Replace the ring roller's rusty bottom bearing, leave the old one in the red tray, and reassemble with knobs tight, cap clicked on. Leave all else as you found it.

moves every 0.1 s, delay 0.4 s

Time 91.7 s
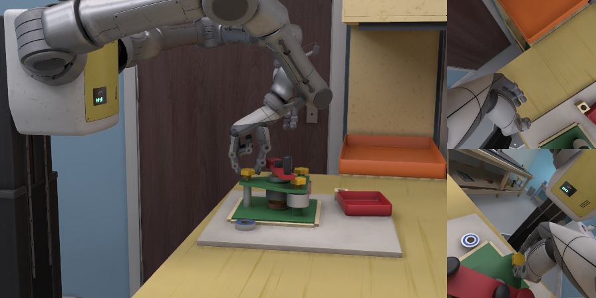C511 R512577598498600500401498486015t515528634i517570636m507548568r489547560e501481546 L541559670488570430488429431033t515474634i526424636m507425635r489457572e483498752

R499497499500472499500t500511497
R499497499500456499500t500511498
R499497500500447500500t500511498
R499497499499442500500t500511498e496483536
R500497499499441499500t500511497
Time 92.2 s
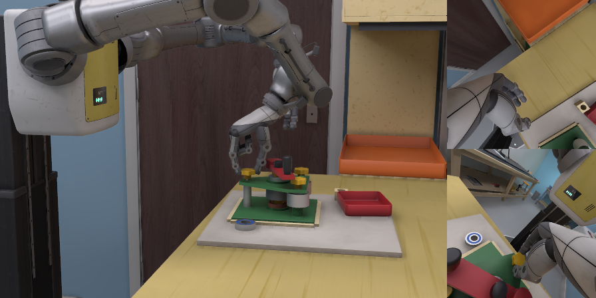C511 R512577598498600500403498475015t515528634i517571636m507548568r489547560e501479550 L541558670488570430488429430033t515474634i526424636m507425635r489457572e482498752

R500497500499440499500t500511497
R499498500499441500500t500512497
R500498499499441500500t500511497e490475512
R500497500500441499500t500511497
R499497500500443499500t500512498
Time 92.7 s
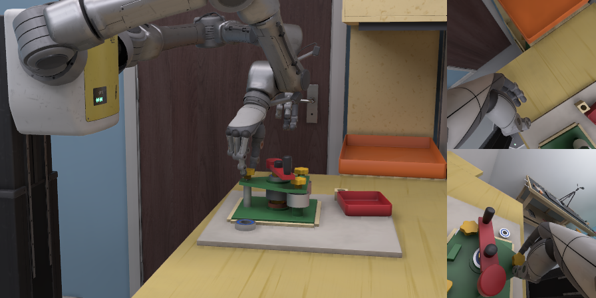C511 R512577598499600499457498410016t515528634i517570635m507548568r489547560e499473563 L541559670488570430488429431033t515474634i526424636m507425635r489457572e483498752

R499497500500446500500t500513497
R499497500500452500500t500512497e490481491
R499497500500458499500t500512497
R498497500500462499500t500513497
R499497500500463499500t500512497
